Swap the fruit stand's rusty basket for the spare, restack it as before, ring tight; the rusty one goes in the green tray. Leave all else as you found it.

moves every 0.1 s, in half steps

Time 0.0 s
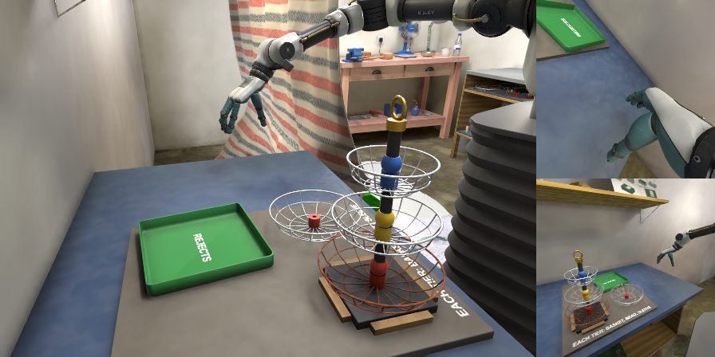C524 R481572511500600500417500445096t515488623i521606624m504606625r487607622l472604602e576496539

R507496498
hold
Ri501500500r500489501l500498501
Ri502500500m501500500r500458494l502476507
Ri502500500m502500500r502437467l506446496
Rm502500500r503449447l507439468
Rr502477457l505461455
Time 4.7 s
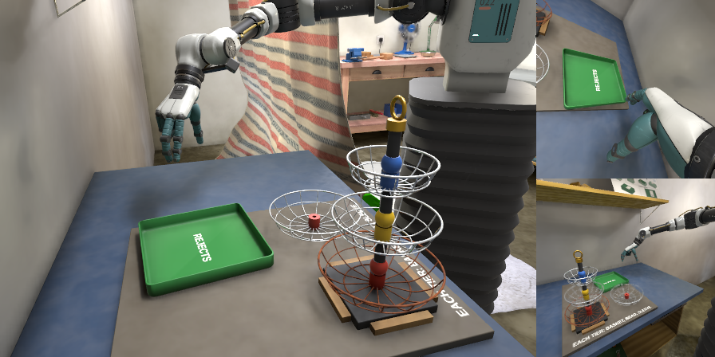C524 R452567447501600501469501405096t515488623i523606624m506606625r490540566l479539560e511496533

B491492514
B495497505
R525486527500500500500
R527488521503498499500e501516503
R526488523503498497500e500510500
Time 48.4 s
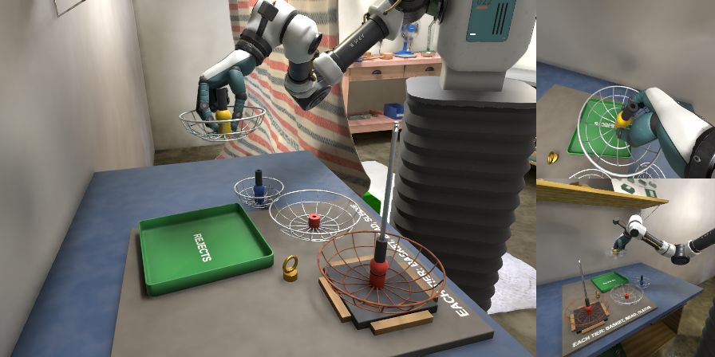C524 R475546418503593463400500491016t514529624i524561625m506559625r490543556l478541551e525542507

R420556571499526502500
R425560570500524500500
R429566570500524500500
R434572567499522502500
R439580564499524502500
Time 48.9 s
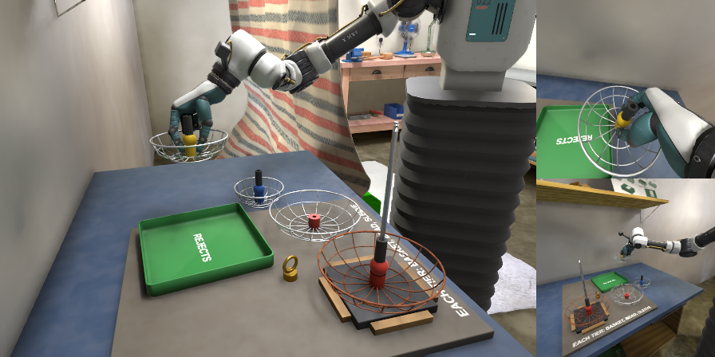C524 R456563433496593463401500512016t514529624i524561625m506559625r490543556l478541551e521535523

R446586558499526502500
R451590554500526500500
R456592551500528500500
R457592549499530502500
R462592545499526502500
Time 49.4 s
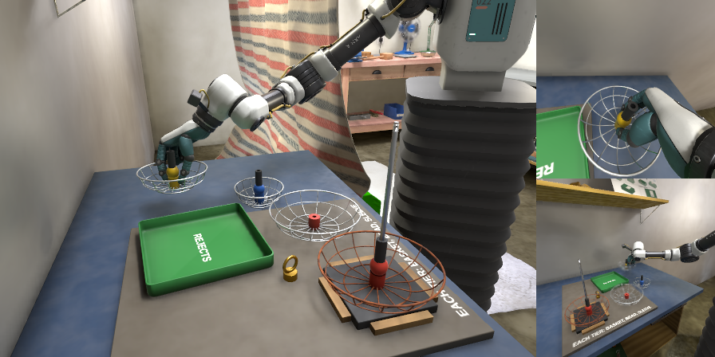C524 R442586446488593465406500534016t514529624i524561625m506559625r490543556l478541551e526543520

R471584537499518502500
R486560523499510502500
R496538513499506502500
R502518507
R504510506500502500500t501510497i499495498m500493497
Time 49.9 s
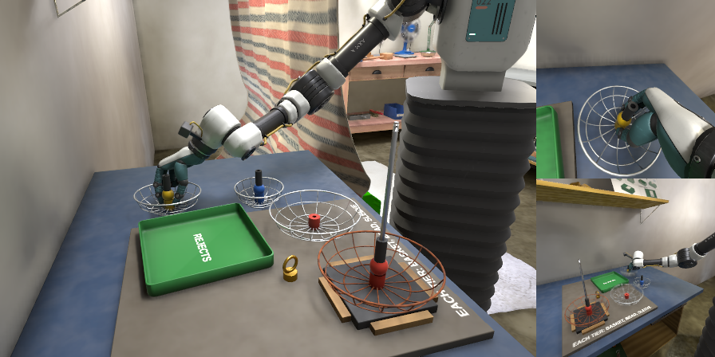C524 R437601450484593466409500542016t514528624i524561625m506559625r490543556l478541551e530548513

R505502504t500502500i500499500m500498500
Rt500499500i500502500m500502500
Rt500497500i500504500m500504500
Rt500494500i500507500m500510500r500499501l500500501
Rt501495500i500506500m500511500r500498503l500499504
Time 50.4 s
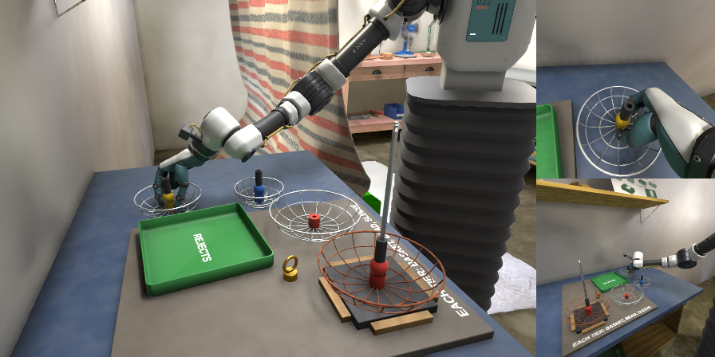C524 R437602450484593466409500542024t514524624i524565625m507563625r490543556l478541551e530549512

Rt501499500r500497504l500499503
Rm500503500r500499506l501498505
Rt500502500i500501500m500499500r500499504l501500503
Rl500500503
Rr500500502l500500502
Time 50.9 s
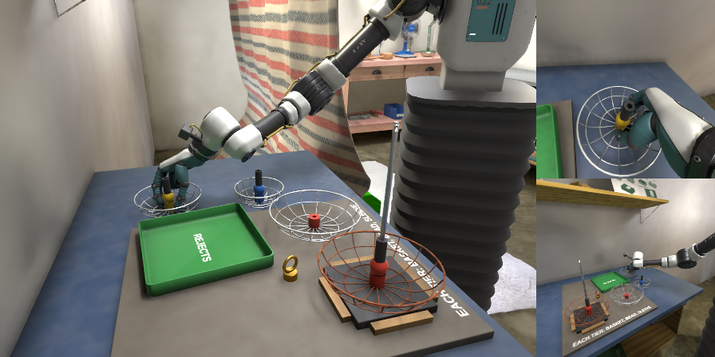C524 R437602450484593466409500542031t515524624i524569625m507569626r490540563l478540558e530549512

Rr500500502
Rr500500502
Rr500500502l501500501
hold
hold
R502494507l500499501
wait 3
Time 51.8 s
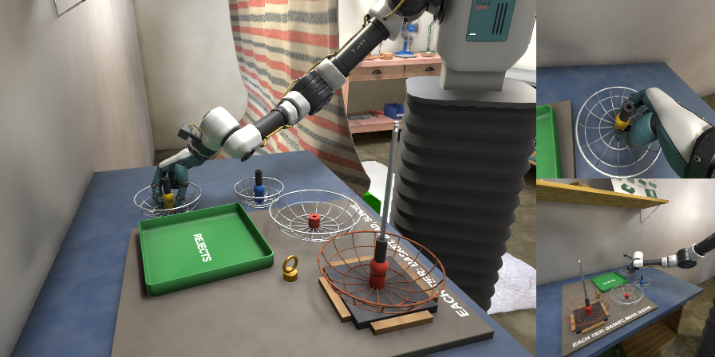C524 R437601450484593466409500542031t515524624i524569625m507569626r490540566l478539560e530548512

R505480504t500498500i500502500m500502500
R505464504
R504444506
R504432508
R502426507
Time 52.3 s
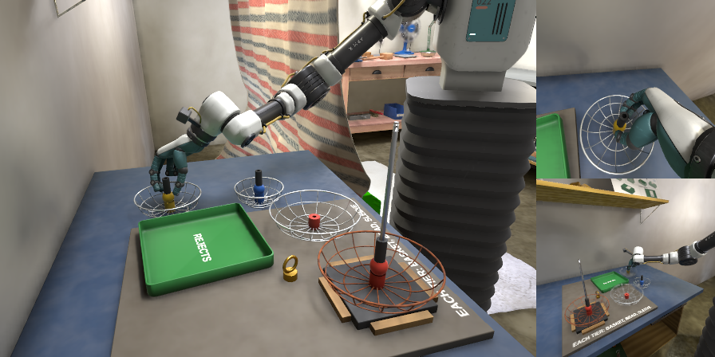C524 R437591450484593466409500543034t515522625i524571625m507571626r490540566l478539560e528545516

R504426506t500499500i500501500m500501500
R519428493500494500500
R536432480499486502500
R553444467499478502500
R564458458498472499500
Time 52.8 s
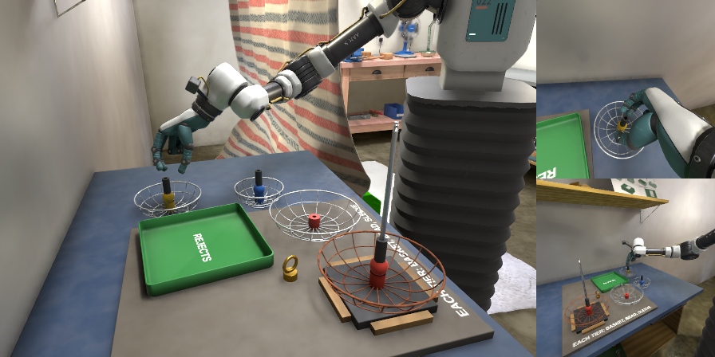C524 R445576444487593465405499533036t515521624i524572625m507572626r490540566l478539560e523539522

R572468447498466499500
R578472441498464499500
R584476437498464499500
R587480433498466499500
R589484432498466499500
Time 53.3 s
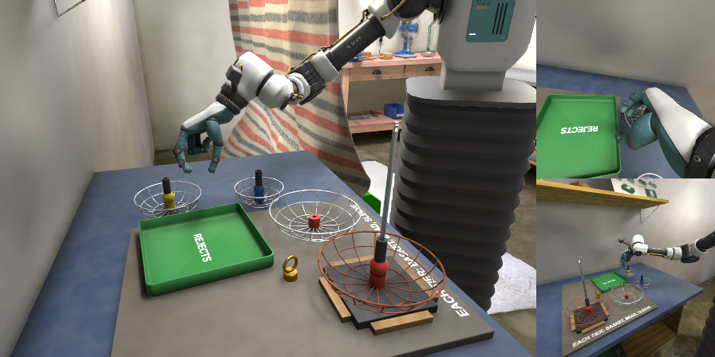C524 R464571428499592462400500503036t515521624i524572625m507572626r490540566l478539560e526543521

R592484431498468499500
R591486433498468499500
R591488433498466499500
R591492433498466499500
R592492431498466499500
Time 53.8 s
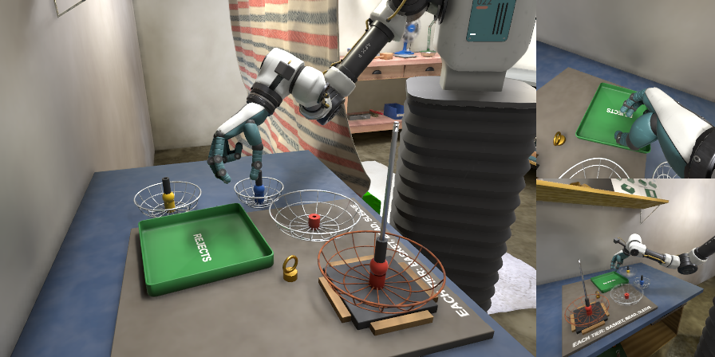C524 R487568410510592462403501475036t515521624i524572625m507572626r490540566l478539560e537554507

R593496433498470499500
R592496435498472499500
R594500436500472500500
R596502436500472500500
R596508436498470499500
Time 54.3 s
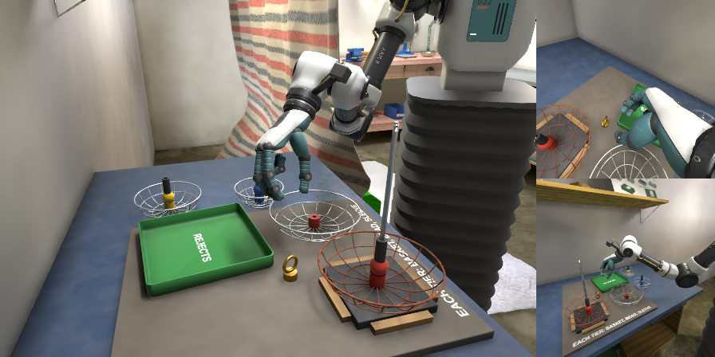C524 R510568393520592466412501452036t515521624i524572625m507572626r490540566l478539560e554561490

R596512438498468499500
R593514440498466499500
R591518441498464499500
R586530442498468499500
R579540444497476501500
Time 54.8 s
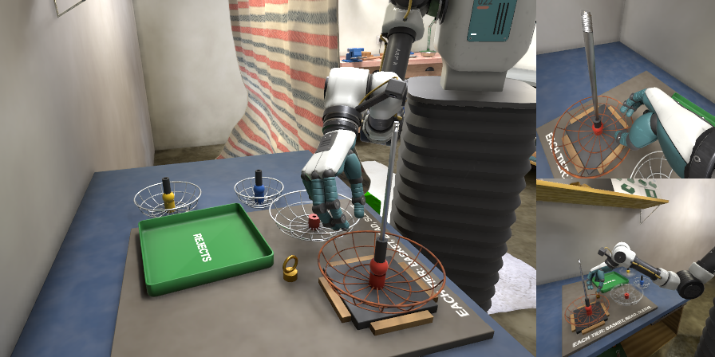C524 R532574377529591471429500429036t515521624i524572625m507572626r490540566l478539560e570562478

R566554452499486502500
R549566465500494500500
R530572480
R513570494t500506500i500496500m500494500
R504556501
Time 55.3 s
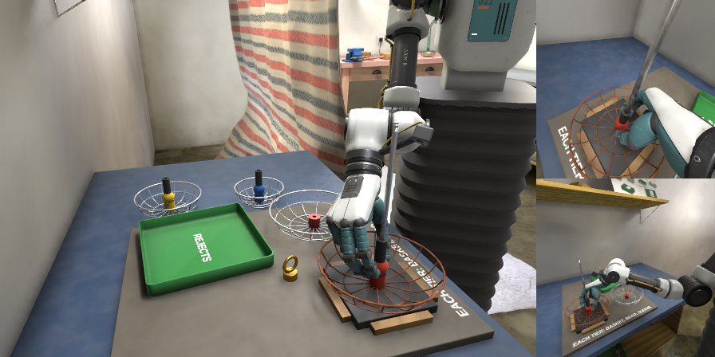C524 R541590371530591473432500426031t515524625i524570625m507569626r490540566l478539560e579563474

R503536503i500496500m500494500
R503516503t500505500i500496500m500494500
Rt500504500i500496500m500494500
Rt500505500i500496501m500494500
Rt500499499i500496500m500499499
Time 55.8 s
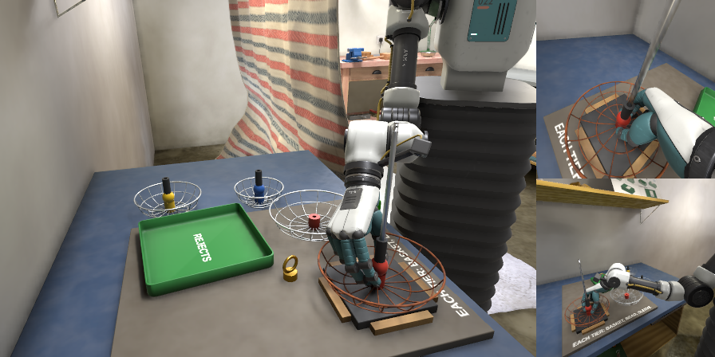C524 R541594371530591472432500426020t515529625i524564626m507562626r490540566l478539560e579563476

Ri500495500
Ri500494500
Rt500502500i499499500m500499500
Rt501509499i499498499m499496499r500500499l501501499
Rt501512498i499497498m499495498r500500497l501500497
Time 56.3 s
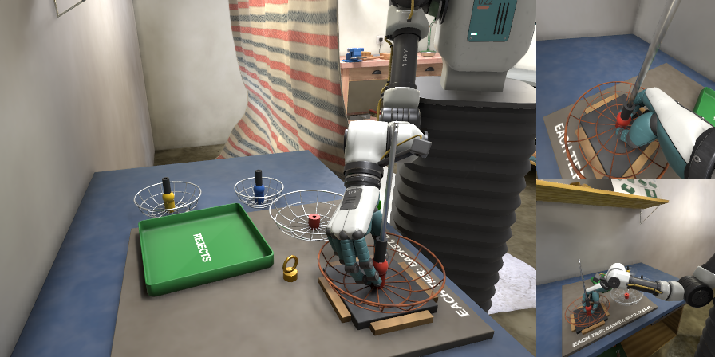C524 R541594371530591472432500426018t515529624i524562626m506562625r490540565l479539559e579563476

Rt501509498l501500497
Rt501510497i499495498m500495498r500500497l501500497
Rt501511497i499494498m500494498r500500497l501500497
hold
R502486501501500503500t500511497r500500497l500500498
R502466501503500505500r500501497l500500498
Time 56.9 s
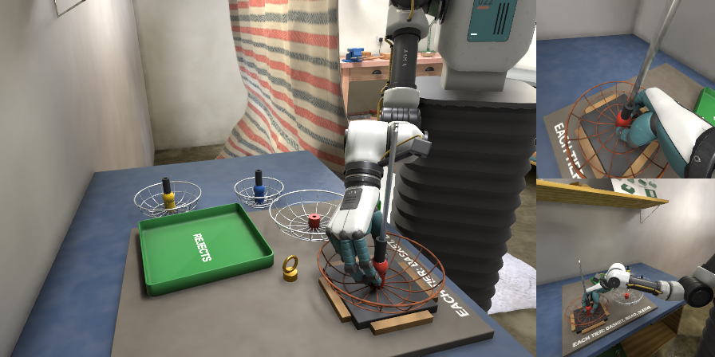C524 R541594371530592473432500426017t515529624i524561625m506561625r490540560l479539555e580563475

R502436501504500506500
R504408501t500512497r500501498l500501498
R503388503t501514496i499494498m500493497r500501498
R503378503t501515496i499493498
R501374503500498500500t501516495m500492497r499501499l500501499
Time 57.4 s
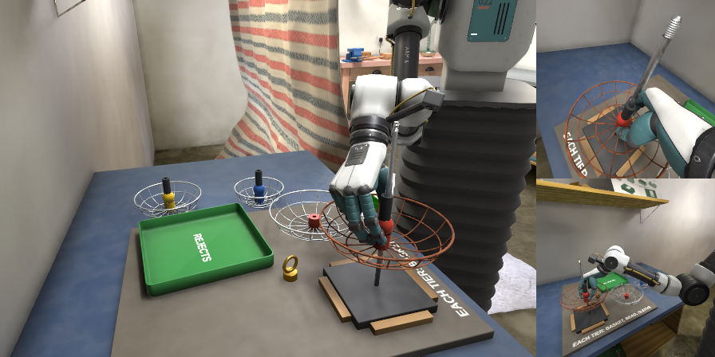C524 R541572371527593474432500427017t515530624i524561625m506561625r490541557l479540552e579559469

R501374503r499501499
R503376503l500501499
R503376503
R503376503
R503376503
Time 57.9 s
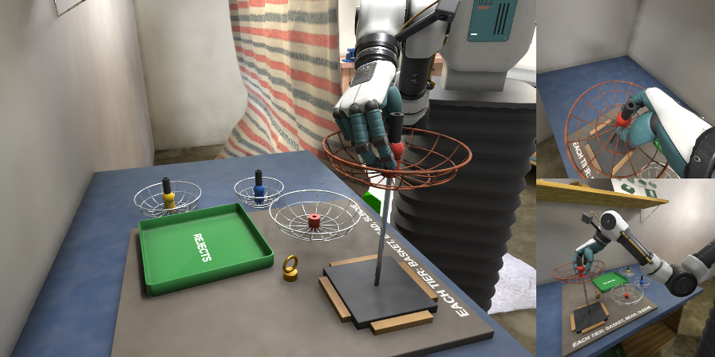C524 R541543371528593475433500426017t515530624i524561625m506561625r490542556l478541551e575549457

R503386503
R503404503
R496424505
R482434509500502500500
R456450519500504500500
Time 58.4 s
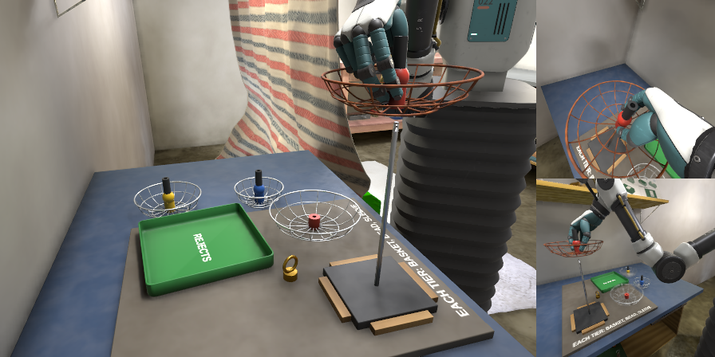C524 R539520371528593475432500426016t515530624i524561625m506562625r490542556l478541551e571536448

R423470530500506500500
R399494539500506500500
R389512544500506500500
R393532545
R400546543498504499500
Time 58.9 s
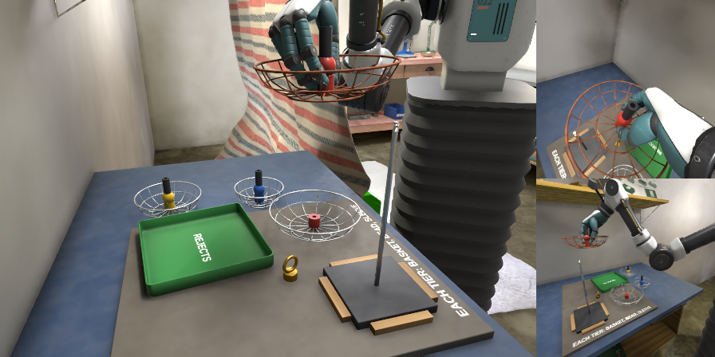C524 R515520379527593474429500429016t515530624i524561625m506562625r490542556l478541551e549535457

R409558542497506501500
R413568541499506502500
R419576541500506500500
R423582538500506500500m499491496r500501500
R427588537498506499500
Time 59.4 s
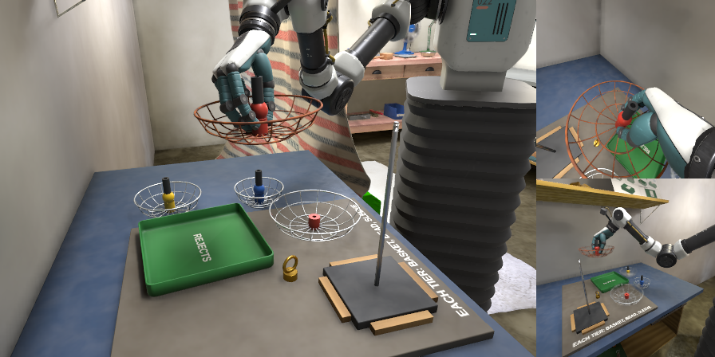C524 R493538389526593473426501432016t515530624i524561625m506562625r490542556l478541551e534540477

R431590537499506502500
R435594538499506502500
R438594537499506502500i498492497
R440598537500506500500
R442598536499508502500
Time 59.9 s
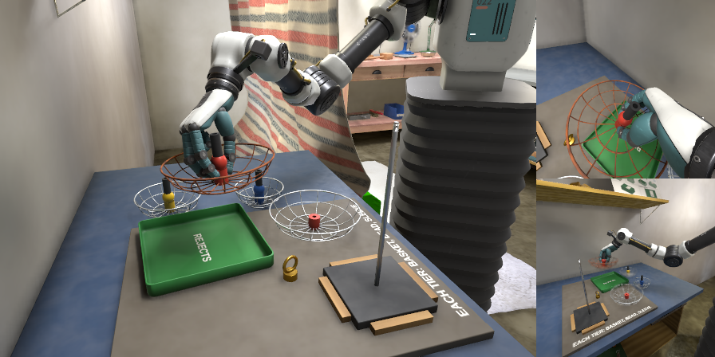C524 R476562397524593472423500436016t514530624i524561625m505561625r490543556l478541551e530543491

R445600533
R450602532499506502500
R462598526
R482592517
R495574509
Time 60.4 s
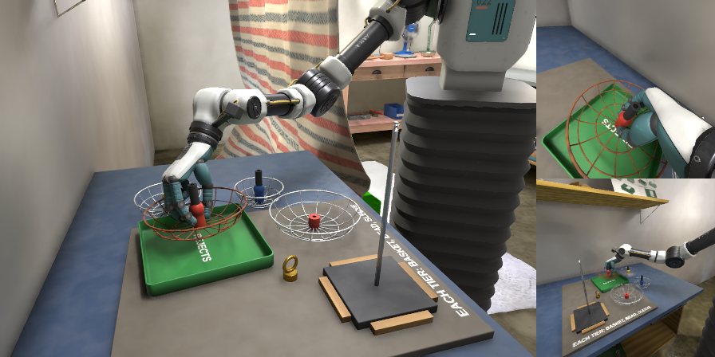C524 R464587402523593471421500438016t514530624i524561625m505561625r490543556l478541551e531544492

R502554507
R504532506
R506518506500502500500
R504508506t501507498i499496499m500496498
Rt500501500i500499500m500500501
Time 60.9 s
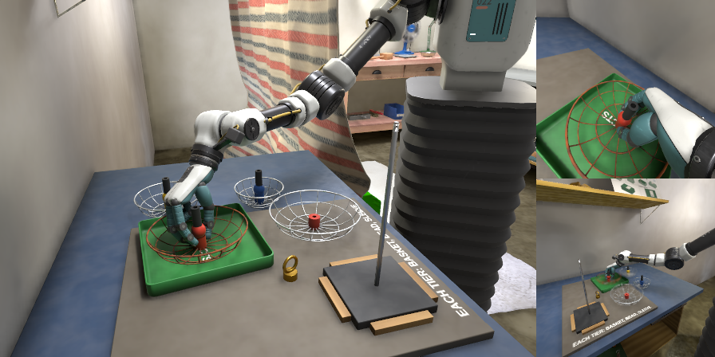C524 R464596402523593471421500439016t514530624i524561625m505561625r490543556l478541551e533545489

Rt500498500i500502500m500502500
Rt500496500i500504500m500505500
Rt500495500i500507500m500508500r500499502l500499501
Rt501495500i499507500m501508500r500499504l501497503
R506496506t501498500i499504500m501504500l501498505
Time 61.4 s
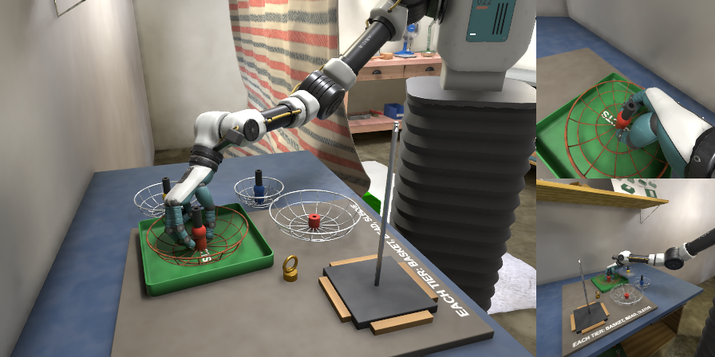C524 R464597402523593471421500439029t514524624i524568625m505569625r490542558l478540552e533545489

Rr500499506
hold
Rr500499504l500500502
Rr500500502
Rr500500502l500500502
hold
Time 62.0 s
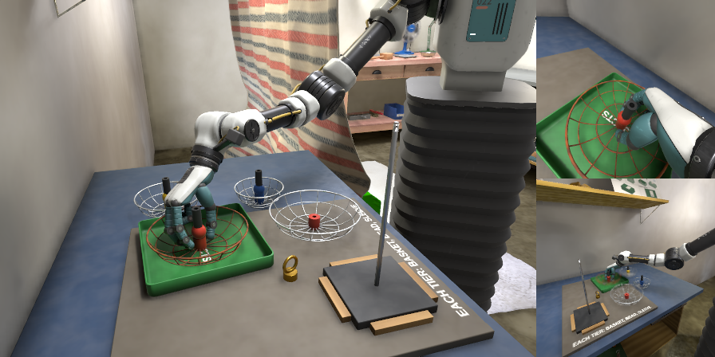C524 R464597402523593471421500439031t515524624i523570625m506570625r490541565l478539558e533545489

R504492506t500499500i500501500m500501500l501500502
R504480506496500499500
R502464507494500498500
R501448509493502496500
R502442507491502495500t500504500i500495500m500496500
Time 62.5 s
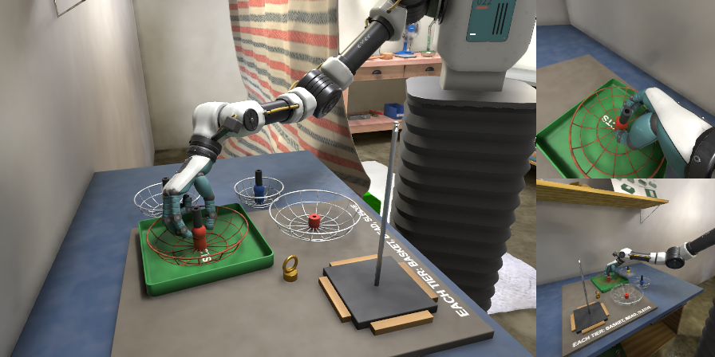C524 R464590402525591467421500439033t515523624i523571625m506571625r490541566l479539559e531545492

R503446505492500493500
R502458507493500496500i500495500m500495500
R503474505t500503500i500495500m500495500
R504488506t500503500i500495500m500495500
Ri500495500m500495500
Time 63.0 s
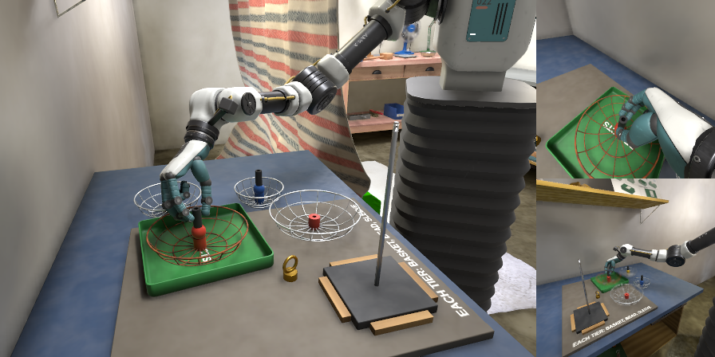C524 R464583402527589464421500439019t515529624i523562625m506563625r490541566l479539559e529543495

Rt500503500i500495500m500495500
Rt500503500i500495500m500495500
Rt500503500i500495500m500495500
Rt500504500i500494500m500495500
Rt500499500i500494500m500501500
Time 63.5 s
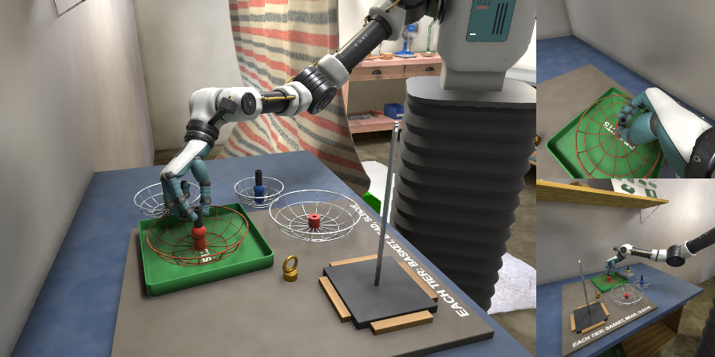C524 R464583402527589464421500439011t515530625i524555626m506557626r490541566l479539559e529543495

Rt500504499i500498499m500499499
Rt501509498i499498498m500497498r500500498l500501498
Rt501511497m500496498r500500497l500500497
Rt501507498
Rt501507498i499496498r500500497l501500498
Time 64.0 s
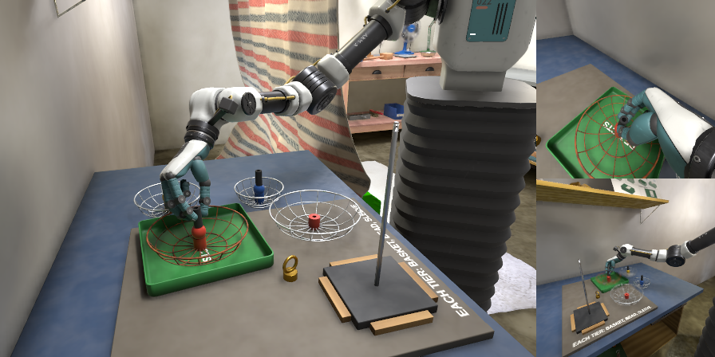C524 R464583402527589464421500439010t515532624i524556625m507557625r490541563l479539557e529543495

Rr500500497l501501498
Rl501501498
Ri499496499r500500497l500500498
Rt501508498m499496498l500500498
Rr500501497l500500498
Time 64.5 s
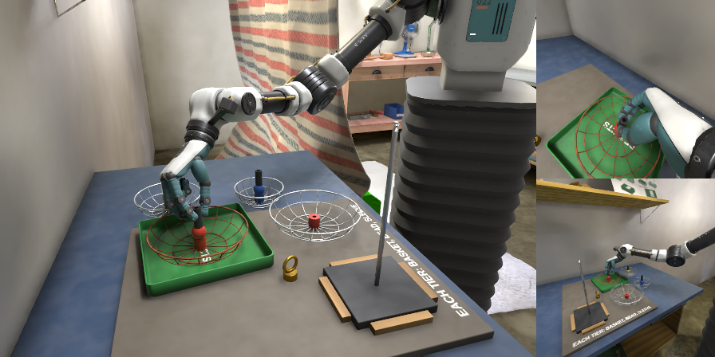C524 R464583402527589464421500439009t515532624i524556625m506557625r490541559l479540553e529543495

Rl500501498
Rt501508498r500501498
R503494505i499495498l500501499
R503478505t501509498m500496499r499501499l500501499
R508460501i499494498m500495499r499501499
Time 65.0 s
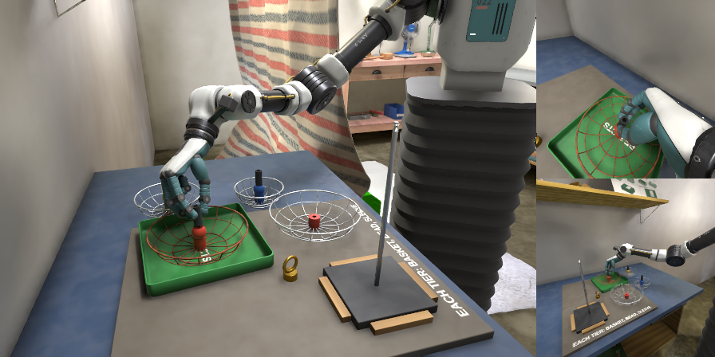C524 R464581402527589464421500439009t515532624i524555625m506557625r490542557l478541551e528543495

R524442485502502501500
R543438464r500501499
R565454441501502503500
R578478428503502503500
R584502422503502503500t501510497
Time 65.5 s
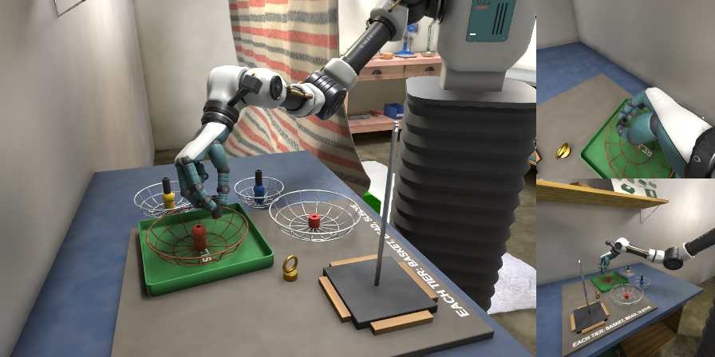C524 R477572389526590466420500440008t515532624i524555625m506556625r490543556l478542551e533545487

R582514421503502503500t501511497
R583530424503502503500
R581536425503502503500m500495497
R580544429503504503500
R575552432503504503500
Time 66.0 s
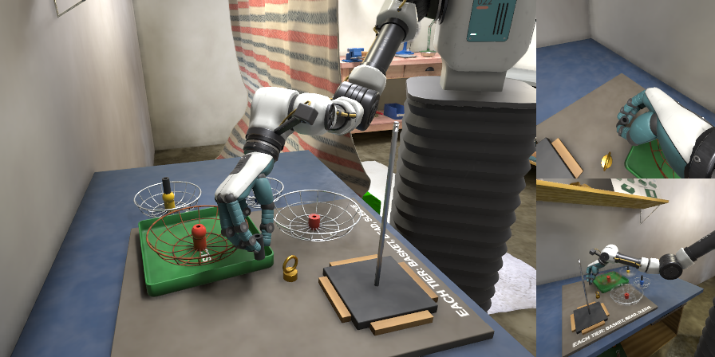C524 R496581370523592468419500442008t515533624i524555625m506556625r490543556l478542551e550548469

R564564445503502503500
R551568460
R531558481501502503500
R516540497
R504522506
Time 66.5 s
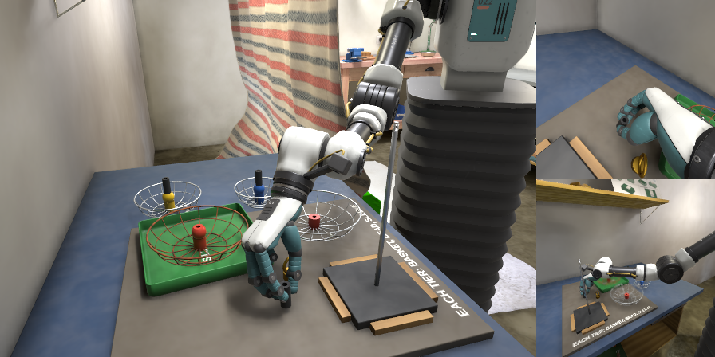C524 R504595362521593469418500443008t515533624i524555625m506556625r490543556l478542551e559546461

R504512506t501508498i499496499m500496499
R504504506t500503499i500499499m500499499
Rt500499500i500501500m500501500
Rt500497500i500503500m500503500
Rt500496500i500504500m500505500
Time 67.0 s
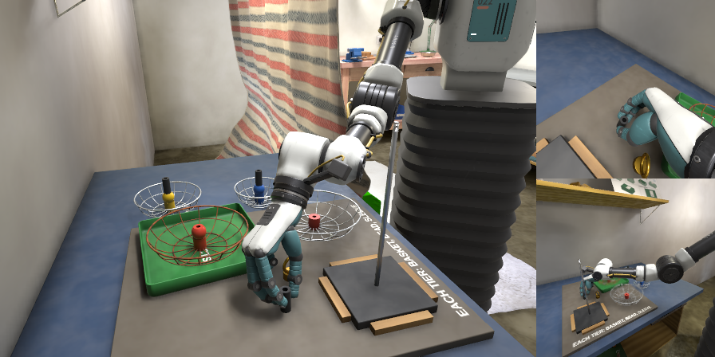C524 R504596361521593469418500443013t515530624i524558625m506559625r490543556l478542551e560546460

Rm500504500
Rt500499500i500505500m500504500r500499502l500499501
Rt500501500r500497503l501497503
Ri499503500r500498506l501498505
Rm500501500r500499504
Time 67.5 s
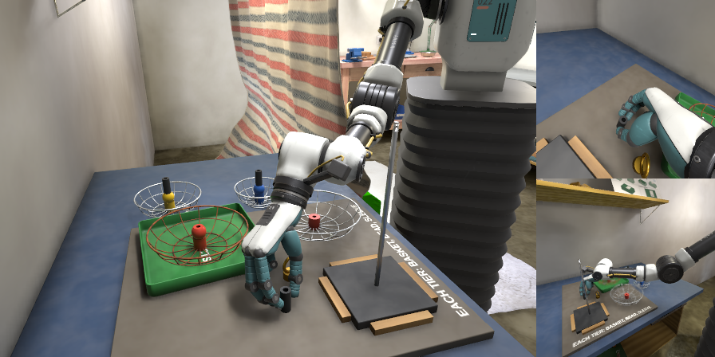C524 R504596361521593469418500443019t515529624i524563625m506563625r490540561l479539555e560546460

hold
Rr500500502l500501503
Rr500500502
Rr500500502
R504488506t500498500i500502500m500502500r500500502l500500501
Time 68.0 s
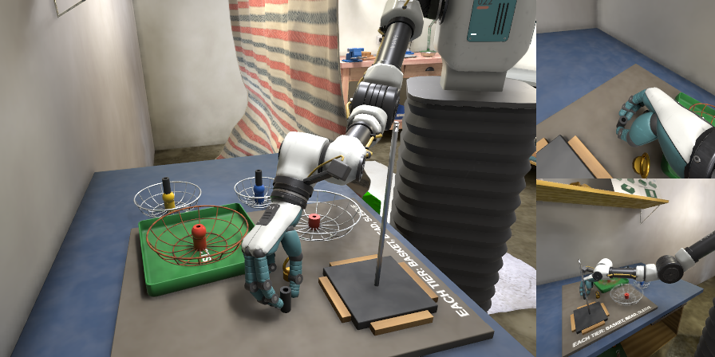C524 R504596362521593469418500443020t515529624i524563625m506564625r490541564l478540558e560546461

R504472506r500500502
R503446511t500492500i500508500m500508500r500500502l500499501
R501416521
R499406544498498499500
R496414570i500502500
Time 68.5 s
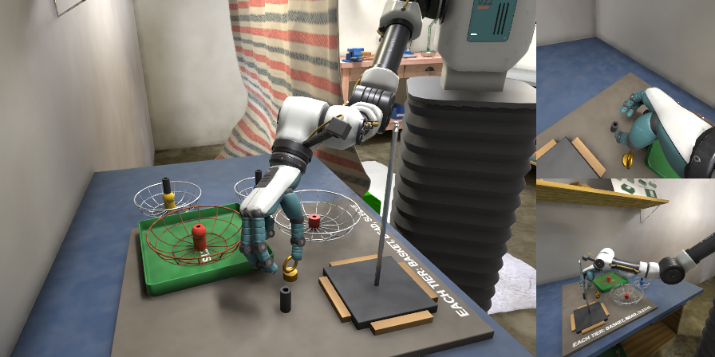C524 R503580367521592468418499442035t515522624i524572625m506572625r490540566l478539559e558549464

R499436594499498497500
R502454610
R512474619501496498500
R526490620
R540504618501496498500
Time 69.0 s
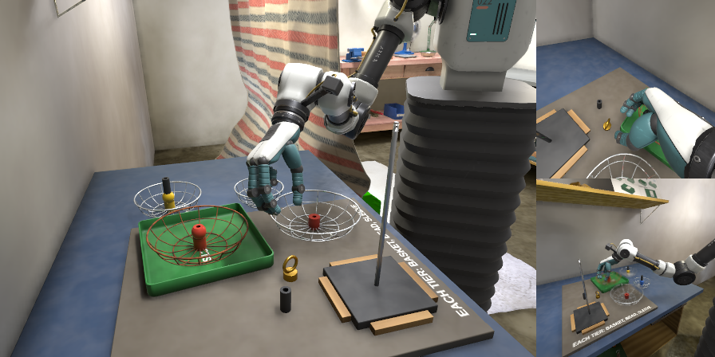C524 R506572393522592468419499441036t515521624i524572625m506572625r490540566l478539559e550559489

R549514615499498497500
R555524610499498497500
R556534606499498497500
R551544596
R539554574500496500500
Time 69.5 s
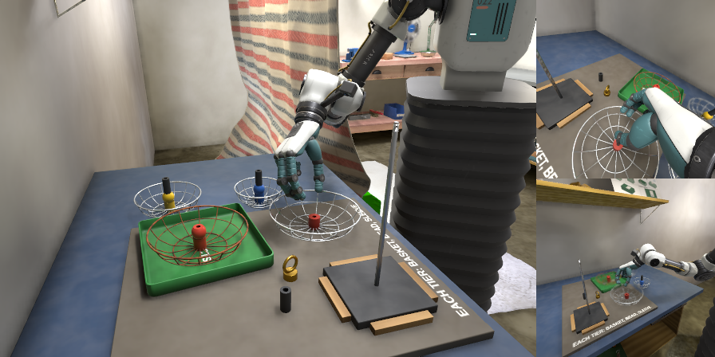C524 R519580418524591468420500440036t515521624i524572625m506572625r490540566l478539559e547561523

R524554548
R512542523
R506524508
R503510503
hold
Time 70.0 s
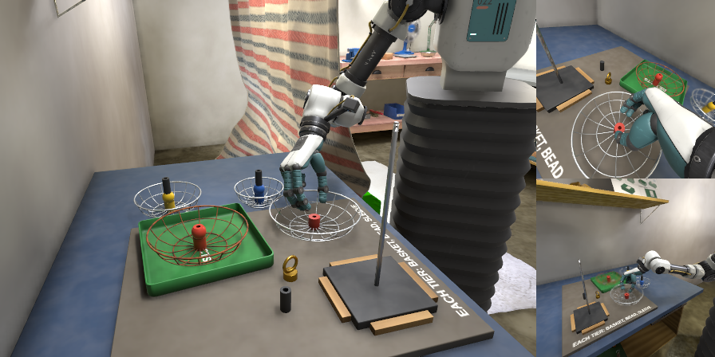C524 R521588422524592468421500439036t515521624i524572625m506572625r490540566l478539559e551562531

hold
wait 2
R501512504
R501526504498500499500
R503538505
R503540503t500505500i500495500m500495500
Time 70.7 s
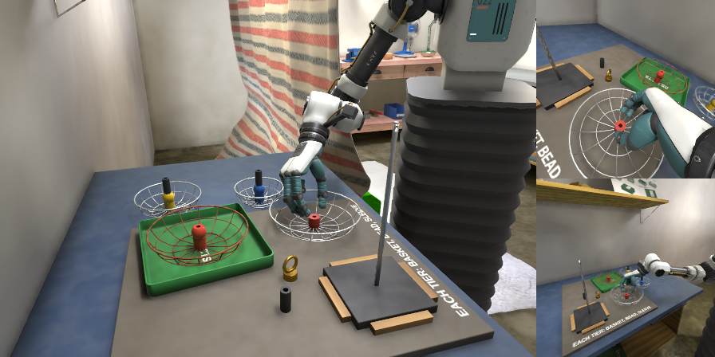C524 R521592422525591468421500439036t515521624i524572625m506572625r490540566l478539559e553563532

R503534503
R501524503t500505500i500495500m500495500
R501512504t500504500i500495500m500495500
Rt500504500i500495500m500495500
Rt500504500i500495500m500495500
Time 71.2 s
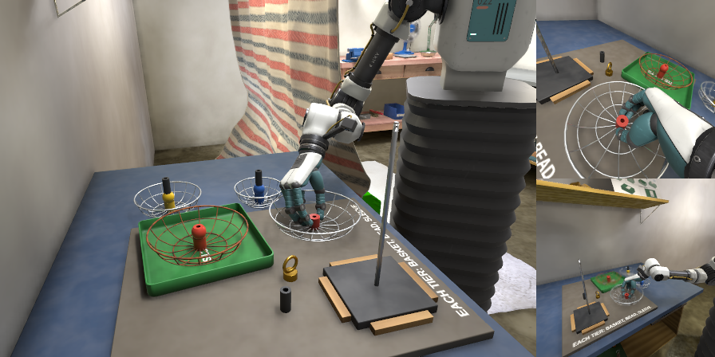C524 R521598422525591467421500439021t515528624i524564625m506564625r490540566l478539559e556565532

Rt500504500i500495500m500495500
Rt500499500i500500499m500495500
Ri500501500m500494500
R501500503t501506499i500496499m500498499l501500500
Rt501514497i499493499m500497498r500500498l501500499
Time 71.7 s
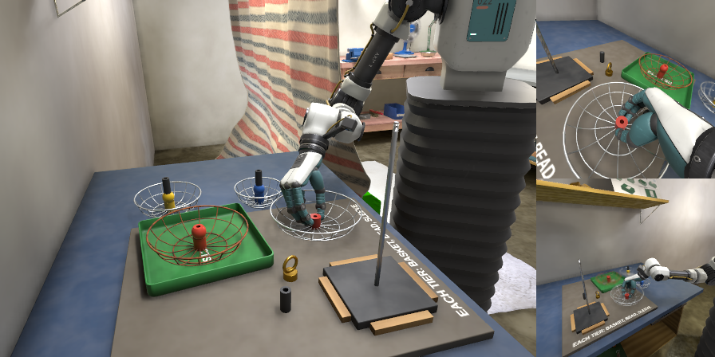C524 R521598422525591467421500439020t515526625i524563625m506559626r490540566l478539559e556565532

Rt502520495i499490498m500496497r500500497l501500497
Rt501515496i499493498m500496498
Rr500500497l501500497
R501500503t502512496i498492497r500500497
Rl501501498
R501500503t502512497r500500497l500500498
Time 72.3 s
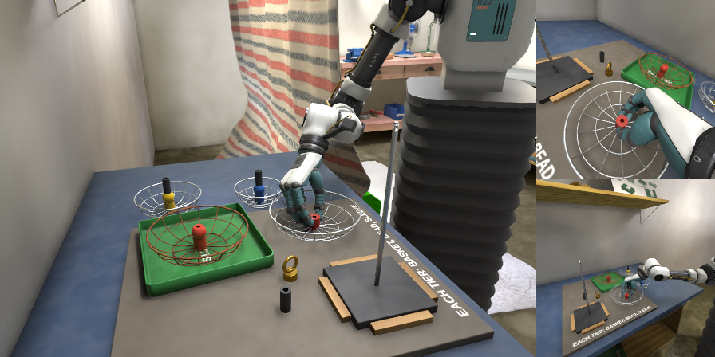C524 R521598422525591467421500439016t514529624i524561626m507560625r490540561l479540555e556565531

hold
Rm499495498r500501497l500500498
hold
R501490503502500501500t503514497r500501498
R502472501505500504500t503516495i498491497m500494497r500501498l500501499
R503444497504500506500t503514496i499492497
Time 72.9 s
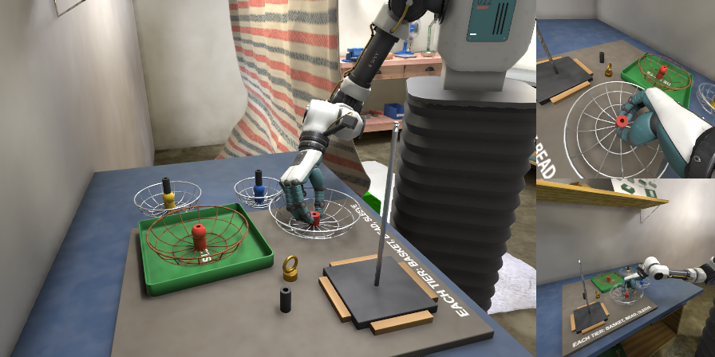C524 R521595422524592469421500439016t514530624i524562626m506560625r490542557l479540552e556565531

R505418491503498503500r499501499l500501499
R505398485502496501500r499501499l500501499
R504388474t503515495i498491497
R505388466500496500500t503517495i498490497m499493497r500501500
R507390460500494500500t503518495m499492497
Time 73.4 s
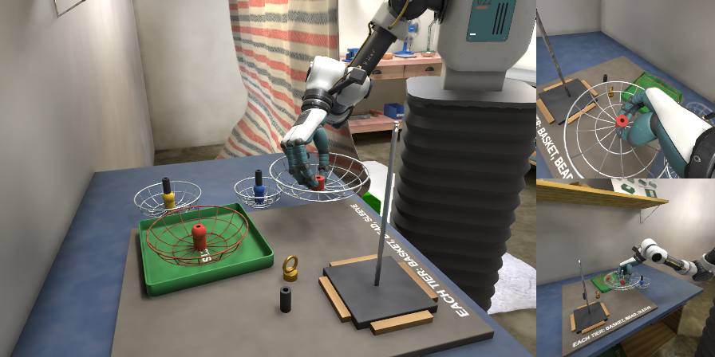C524 R522570415524593471423500436016t515530624i524562625m506560625r490543556l478541551e547562521

R508392454500492500500
R510394451500494500500t503517495i498489497
R511396447500494500500
R512396443
R513398441500494500500
